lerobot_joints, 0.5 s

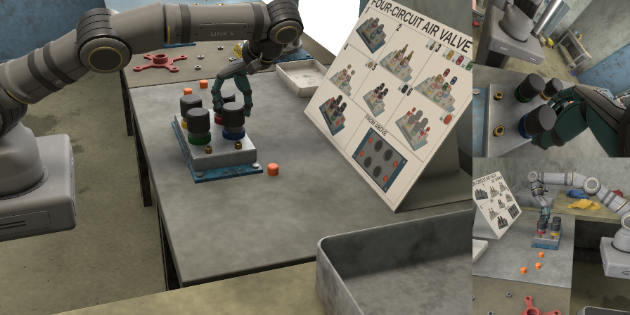R joints 25 55 33 43 3 110 -126, 513 -34 102, 0 0 -100, -61 79 0, 54, tips 13 6 104, 20 72 105, 5 73 106. Torso joints 509. Base. Camera 253 -1029 562, 22 84 -49, 96 -27 -2
{"j1.pos": 24.7, "j2.pos": 55.5, "j3.pos": 32.8, "j4.pos": 43.0, "j5.pos": 2.6, "j6.pos": 110.2, "j7.pos": -126.2, "grip.pos": 67, "thumb_x.pos": 12.6, "thumb_y.pos": 5.7, "thumb_z.pos": 104.5, "index_x.pos": 19.7, "index_y.pos": 72.1, "index_z.pos": 105.3, "middle_x.pos": 5.1, "middle_y.pos": 72.7, "middle_z.pos": 105.7, "t1.pos": 508.8, "forward.pos": 0.0, "left.pos": 0.0, "turn_left.pos": 0.0}

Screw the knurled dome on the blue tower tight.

{"j1.pos": 26.7, "j2.pos": 53.3, "j3.pos": 32.8, "j4.pos": 47.2, "j5.pos": 4.6, "j6.pos": 106.5, "j7.pos": -123.0, "grip.pos": 51, "thumb_x.pos": 12.6, "thumb_y.pos": 12.4, "thumb_z.pos": 104.5, "index_x.pos": 19.7, "index_y.pos": 65.2, "index_z.pos": 105.3, "middle_x.pos": 5.1, "middle_y.pos": 65.2, "middle_z.pos": 105.7, "t1.pos": 508.8, "forward.pos": 0.0, "left.pos": 0.1, "turn_left.pos": 0.0}
